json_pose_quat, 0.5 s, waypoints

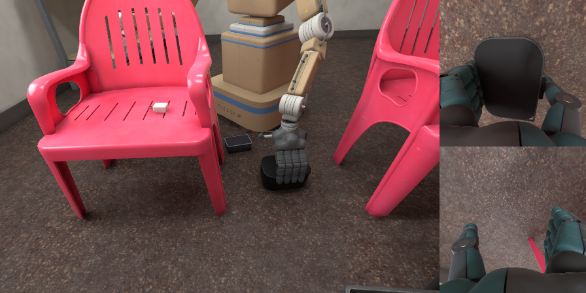R 661 -242 322, 0 0 -100, 0 100 0, 156, tips 0 -96 181, 43 93 184, 14 93 184, -14 93 184, -43 93 184. L 423 532 85, 4 5 -100, -58 -81 -6, 132, tips 0 77 182, 43 -80 183, 14 -80 183, -14 -80 183, -43 -80 183. Camera 1092 953 743, -50 -63 -59, -76 65 -4
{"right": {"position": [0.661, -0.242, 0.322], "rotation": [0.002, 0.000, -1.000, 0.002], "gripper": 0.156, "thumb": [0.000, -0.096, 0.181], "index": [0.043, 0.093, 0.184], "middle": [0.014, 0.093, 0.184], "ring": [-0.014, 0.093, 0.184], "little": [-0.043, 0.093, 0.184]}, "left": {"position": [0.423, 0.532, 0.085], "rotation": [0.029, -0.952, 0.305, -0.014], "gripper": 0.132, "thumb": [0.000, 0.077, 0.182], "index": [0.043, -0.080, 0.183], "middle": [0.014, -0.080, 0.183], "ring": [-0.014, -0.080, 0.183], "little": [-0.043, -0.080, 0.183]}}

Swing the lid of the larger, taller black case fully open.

{"right": {"position": [0.661, -0.243, 0.322]}, "left": {"position": [0.419, 0.532, 0.092], "rotation": [0.086, -0.948, 0.305, -0.025], "gripper": 0.119, "thumb": [0.000, 0.079, 0.182], "index": [0.043, -0.081, 0.183], "middle": [0.014, -0.081, 0.183], "ring": [-0.014, -0.081, 0.183], "little": [-0.043, -0.081, 0.183]}}
